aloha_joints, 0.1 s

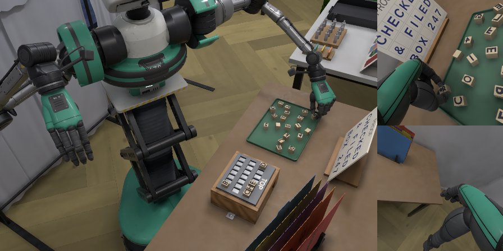R joints 24 71 24 139 80 -106 41, 352 -301 366, 0 0 -100, 100 0 0, 96, tips 15 -12 123, 21 106 124, 4 106 125, -13 107 122, -28 104 102. L joints 104 110 -126 95 114 -30 -46, 339 559 29, 1 0 -100, -98 20 -1, 3, tips 15 -33 124, 16 -59 125, 7 -44 70, -10 -40 61, -21 -40 55. Torso joints 269. Base. Camera 983 -316 954, -64 31 -70, 48 88 -5
[1.815, 1.927, -2.204, 1.664, 1.982, -0.527, -0.803, 0.03, 0.015, -0.033, 0.124, 0.016, -0.059, 0.125, 0.007, -0.044, 0.070, -0.010, -0.040, 0.061, -0.021, -0.040, 0.055, 0.414, 1.238, 0.411, 2.428, 1.401, -1.845, 0.713, 1.00, 0.015, -0.012, 0.123, 0.021, 0.106, 0.124, 0.004, 0.106, 0.125, -0.013, 0.107, 0.122, -0.028, 0.104, 0.102, 0.269, 0.000, 0.000, 0.000]

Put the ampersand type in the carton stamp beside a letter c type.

[1.816, 1.960, -2.133, 1.696, 1.933, -0.609, -0.765, 0.00, 0.016, -0.045, 0.120, 0.018, -0.047, 0.121, 0.007, -0.044, 0.067, -0.010, -0.040, 0.058, -0.021, -0.040, 0.053, 0.411, 1.234, 0.414, 2.429, 1.399, -1.847, 0.711, 1.00, 0.015, -0.012, 0.123, 0.021, 0.106, 0.124, 0.004, 0.106, 0.125, -0.013, 0.107, 0.122, -0.028, 0.104, 0.102, 0.269, 0.000, 0.000, 0.000]
